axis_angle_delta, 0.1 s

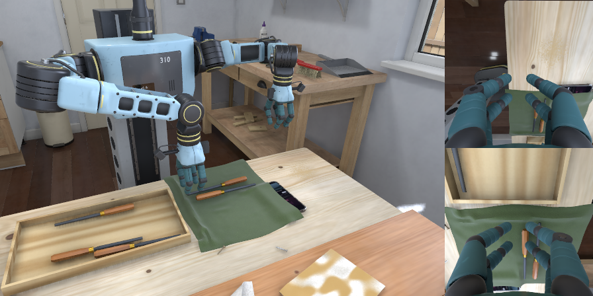R 401 -34 74, 1 1 -100, -98 18 -1, 21, tips 19 -19 131, 19 18 132, -19 19 131, -19 -19 131. L 336 343 152, 0 0 -100, 99 -17 0, 22, tips 19 19 131, 19 -19 131, -19 -19 131, -19 19 131. Base. Camera 1027 -364 561, -73 50 -47, 56 83 1

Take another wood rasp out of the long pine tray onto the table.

right position: 0.5 -8.7 -0.2; rotation: -0.28 0.50 -0.82 1.2; gripper: 2.1; thumb: 0.0 0.0 0.0; index: 0.0 0.0 0.0; middle: 0.0 -0.1 0.0; ring: 0.0 0.0 0.0
left position: 0.0 0.0 0.0; rotation: 1.00 -0.01 -0.03 0.1; gripper: 2.3; thumb: 0.0 0.0 0.0; index: 0.0 0.0 0.0; middle: 0.0 0.0 0.0; ring: 0.0 0.0 0.0
base: 0.0 0.0 0.0
